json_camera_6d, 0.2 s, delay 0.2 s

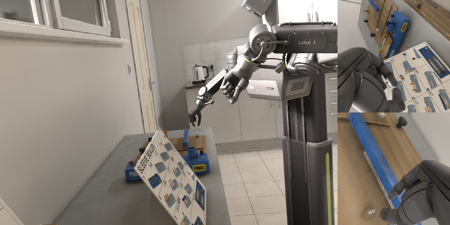R 168 74 1937, 12 98 18, -90 19 -39, 8, tips 13 24 105, 13 53 105, 5 37 63, -8 34 56, -18 33 50. L 182 -26 931, -42 91 -6, 6 -4 -100, 0, tips 15 -31 91, 16 -48 92, 6 -37 62, -8 -34 56, -18 -33 50. Base. Camera 535, -13 -98 -18
{"right": {"position": [0.168, 0.074, 1.937], "rotation": [0.415, 0.114, -0.903, -0.902, 0.186, -0.391], "gripper": 0.008, "thumb": [0.013, 0.024, 0.105], "index": [0.013, 0.053, 0.105], "middle": [0.005, 0.037, 0.063], "ring": [-0.008, 0.034, 0.056], "little": [-0.018, 0.033, 0.050]}, "left": {"position": [0.182, -0.026, 0.931], "rotation": [0.906, 0.421, 0.038, 0.059, -0.037, -0.998], "gripper": 0.000, "thumb": [0.015, -0.031, 0.091], "index": [0.016, -0.048, 0.092], "middle": [0.006, -0.037, 0.062], "ring": [-0.008, -0.034, 0.056], "little": [-0.018, -0.033, 0.050]}, "base": [0.000, 0.000, 0.000]}

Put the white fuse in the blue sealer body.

{"right": {"position": [0.168, 0.086, 1.938], "rotation": [0.420, 0.114, -0.901, -0.899, 0.188, -0.395], "gripper": 0.008, "thumb": [0.013, 0.024, 0.105], "index": [0.013, 0.054, 0.105], "middle": [0.004, 0.037, 0.062], "ring": [-0.009, 0.034, 0.055], "little": [-0.017, 0.033, 0.050]}, "left": {"position": [0.182, -0.026, 0.931], "rotation": [0.906, 0.422, 0.038, 0.059, -0.037, -0.998], "gripper": 0.000, "thumb": [0.015, -0.031, 0.091], "index": [0.016, -0.048, 0.092], "middle": [0.006, -0.037, 0.063], "ring": [-0.009, -0.034, 0.056], "little": [-0.018, -0.033, 0.050]}, "base": [0.000, 0.000, 0.000]}
